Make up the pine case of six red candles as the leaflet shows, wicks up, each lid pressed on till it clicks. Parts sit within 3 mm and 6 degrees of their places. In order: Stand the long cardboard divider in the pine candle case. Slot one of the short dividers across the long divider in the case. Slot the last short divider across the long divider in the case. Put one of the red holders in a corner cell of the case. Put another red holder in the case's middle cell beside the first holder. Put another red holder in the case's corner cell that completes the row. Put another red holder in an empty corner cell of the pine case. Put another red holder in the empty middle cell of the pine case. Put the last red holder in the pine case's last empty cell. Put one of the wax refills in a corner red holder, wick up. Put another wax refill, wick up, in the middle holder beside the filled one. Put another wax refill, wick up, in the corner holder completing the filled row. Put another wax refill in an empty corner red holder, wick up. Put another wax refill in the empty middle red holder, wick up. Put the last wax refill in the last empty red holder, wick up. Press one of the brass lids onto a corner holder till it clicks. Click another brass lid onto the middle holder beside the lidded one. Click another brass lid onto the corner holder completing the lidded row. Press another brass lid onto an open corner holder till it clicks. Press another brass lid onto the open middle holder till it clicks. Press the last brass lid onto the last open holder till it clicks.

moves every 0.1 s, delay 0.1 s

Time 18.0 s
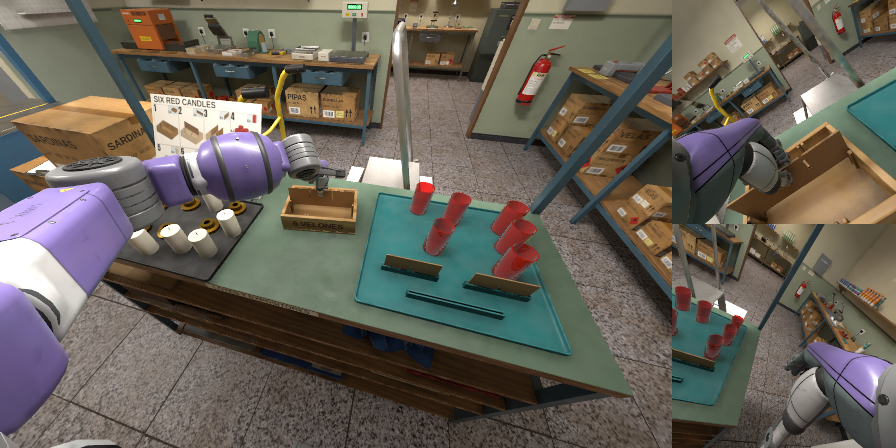C545 R628548260500600500556500583096t515488623i521606624m504606625r487607622e612531171 L489601381501599511489511401000t515459624i523447625m505447625r490457556e422547310

L499514499
L499517499500500499500
L500515500
L500512500
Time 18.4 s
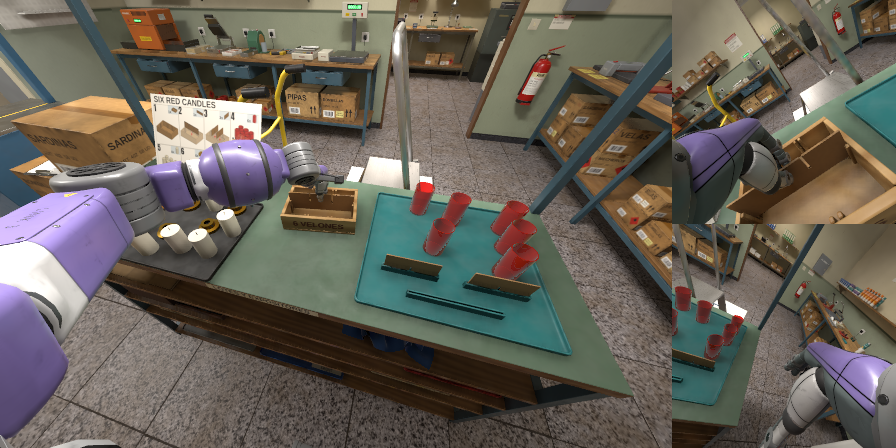C545 R628548260500600500556500583096t515488623i521606624m504606625r487607622e612531171 L489606381502599511489511401000t515459624i523447625m505447625r490457556e422550309

L500508500
L500504500
hold
L500501499
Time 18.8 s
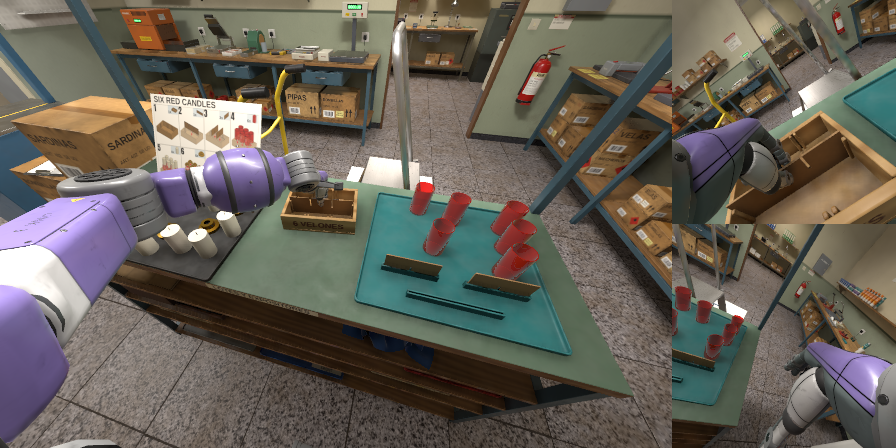C545 R628548260500600500556500583096t515488623i521606624m504606625r487607622e612531171 L489609381502599511489511401000t515459624i523447625m505447625r490457556e423551309

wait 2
Lt501490497i499506498m500505498
L500501500t500501500i500501500m500501500
Li500499500m500499500
Lt500501500i500498500m500498500
Lt500502500i500498500m500498500
Lt500503500i500497500m500497500
Lt500509500i500491500m500492500r500501504
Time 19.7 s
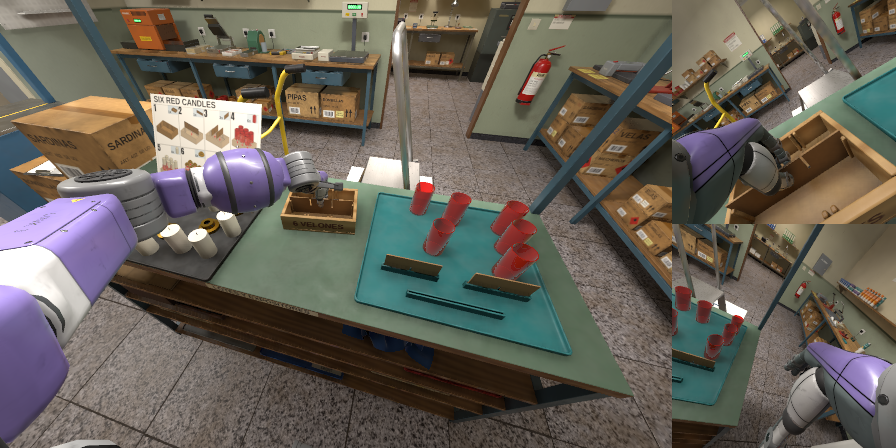C545 R628548260500600500556500583096t515488623i521606624m504606625r487607622e612531171 L489610381502599511489511401002t515461624i524444626m505444625r490457556e423551309

Li500492500r500502506
Lm501494500r500502508
hold
Lr500501504
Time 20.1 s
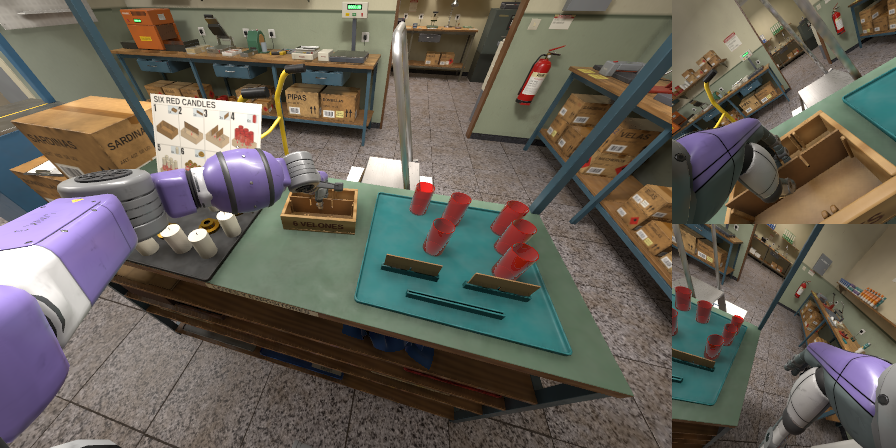C545 R628548260500600500556500583096t515488623i521606624m504606625r487607622e612531171 L489610381502599511489511401018t514470624i524436626m506437625r490459561e423551309

hold
R496500503500498500500 L500494500r500500502
R490500510500496500500 L500485500e498490502
R481500519500493500500 L504474497
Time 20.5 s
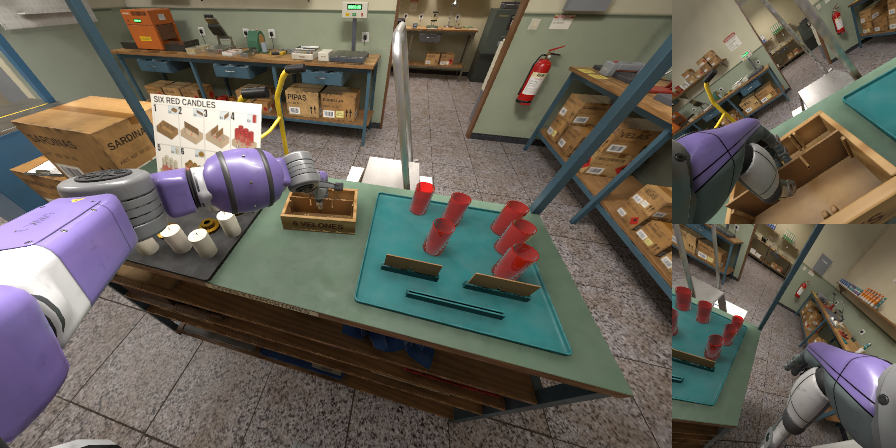C545 R627548261500600500554500584096t515488623i521606624m504606625r487607622e613530173 L489608381502599511489511401020t515470624i524436626m506436625r490460566e422550310

R474501527500490500500 L509467492
R471501530500489500500 L519471483499499500500
R470501530500489501500 L530483473499498501500
R474501526500490501500 L538493466499497501500e521501508
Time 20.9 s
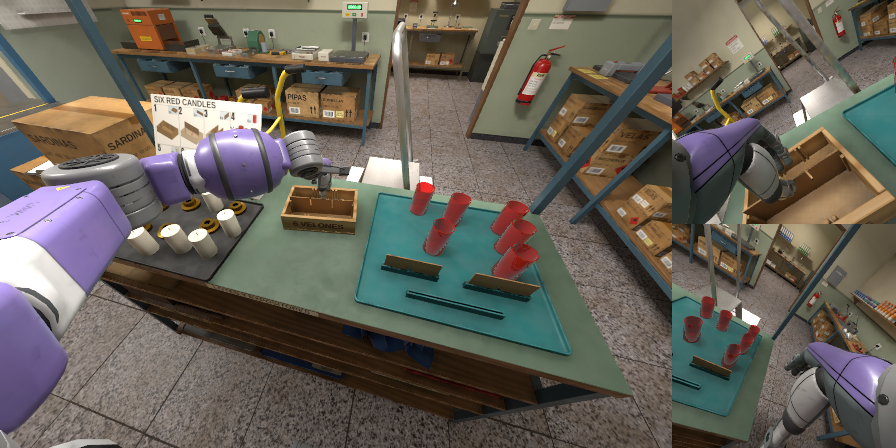C545 R616548273501600500541500591096t515488623i521606624m504606625r487607622e618527183 L495596376502599510490511401020t515470624i524436626m506436625r490460566e424546311

R482501519500492500500 L539498465e525502508
R489500511500495500500 L538498466500498500500e527504507
L538499465500497500500e532506507
R499500501 L539499464499497501500e535506506
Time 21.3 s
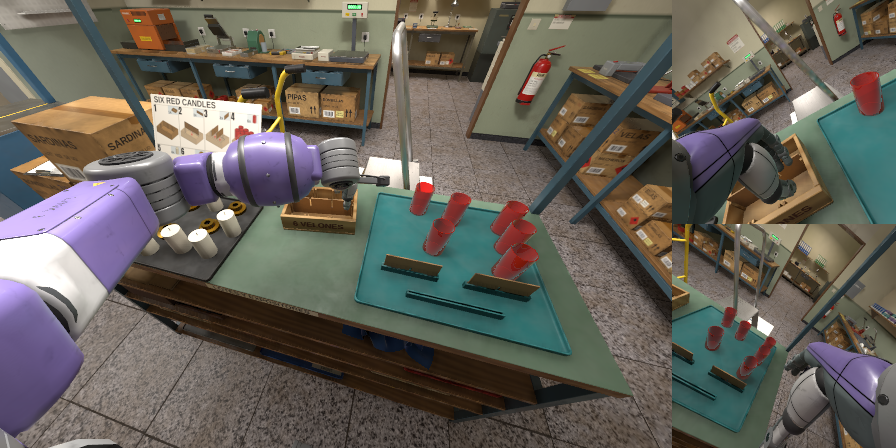C545 R609548280500600499532500595096t515488623i521606624m504606625r487607622e619526188 L509595362502599510493510401020t515470624i524436626m506436625r490460566e433547314

L540498464499498501500e538505505
L538498465499498500500e539504503
L537499465499497500500
L538498466499497501500
